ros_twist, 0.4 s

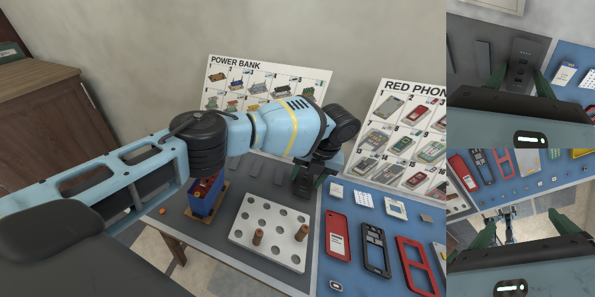R 371 -313 228, 0 0 -100, 0 -100 0, 110. L 618 -23 21, 1 2 -100, 5 -100 -2, 58. Base. Head 28 43. Camera 203 39 466, 64 34 -68, 47 -88 0

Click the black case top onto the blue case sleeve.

right_twist: {linear: {x: 0.000, y: 0.000, z: 0.000}, angular: {x: 0.00, y: 0.00, z: 0.00}}
right_gripper: {position: 0.110}
left_twist: {linear: {x: 0.000, y: 0.000, z: 0.001}, angular: {x: 0.00, y: 0.00, z: 0.00}}
left_gripper: {position: 0.039}
cmd_vel: {linear: {x: 0.000, y: 0.000}, angular: {z: 0.000}}
head: {pan: 0.00, tilt: 0.00}
